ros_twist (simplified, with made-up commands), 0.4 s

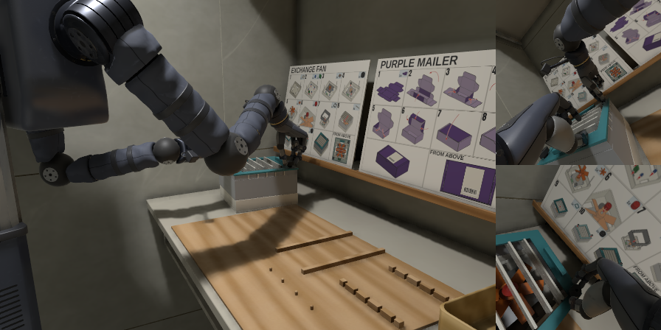R 647 -182 942, 0 0 -100, 99 -11 0, 23, tips 14 28 124, 24 67 125, 6 66 126, -10 40 63, -21 40 57. L 524 -82 945, 70 -21 -69, -66 19 -73, 11, tips 15 -29 124, 15 -66 125, 6 -44 74, -10 -40 66, -21 -40 59. Base. Camera -275 -886 1189, 71 67 -22, 69 -73 -3

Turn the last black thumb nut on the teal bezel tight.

right_twist: {linear: {x: 0.001, y: -0.002, z: 0.001}, angular: {x: 0.00, y: 0.00, z: 2.05}}
right_gripper: {position: 0.025}
right_thumb: {thumb_x: 0.000, thumb_y: 0.000, thumb_z: 0.000}
right_index: {index_x: 0.000, index_y: 0.000, index_z: 0.000}
right_middle: {middle_x: 0.000, middle_y: 0.004, middle_z: 0.001}
right_ring: {ring_x: 0.000, ring_y: 0.000, ring_z: 0.003}
right_little: {little_x: 0.000, little_y: 0.000, little_z: 0.000}
left_twist: {linear: {x: 0.000, y: 0.000, z: 0.000}, angular: {x: 0.00, y: 0.00, z: 0.00}}
left_gripper: {position: 0.030}
left_thumb: {thumb_x: 0.000, thumb_y: 0.000, thumb_z: 0.000}
left_index: {index_x: 0.000, index_y: 0.000, index_z: 0.000}
left_middle: {middle_x: 0.000, middle_y: 0.000, middle_z: 0.000}
left_ring: {ring_x: 0.000, ring_y: 0.000, ring_z: 0.000}
left_little: {little_x: 0.000, little_y: 0.000, little_z: 0.000}
cmd_vel: {linear: {x: 0.000, y: 0.000}, angular: {z: 0.000}}
